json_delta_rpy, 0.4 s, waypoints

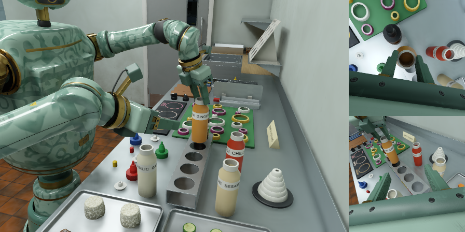R 495 -180 1145, 45 80 -41, 87 -49 0, 72. L 544 95 1110, 24 28 -93, 76 -65 0, 37. Base. Camera 659 -699 1387, -23 89 -39, 97 26 2

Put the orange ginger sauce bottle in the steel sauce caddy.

{"right": {"position": {"x": 0.2, "y": 0.2, "z": -0.1}, "rotation": {"roll": 0.2, "pitch": 0.4, "yaw": 0.0}, "grip": 0.65}, "left": {"position": {"x": -1.6, "y": -0.1, "z": -8.0}, "rotation": {"roll": 0.0, "pitch": 0.2, "yaw": 0.1}, "grip": 0.29}, "base": {"forward": -0.3, "left": 0.1, "turn_left": 0.0}}
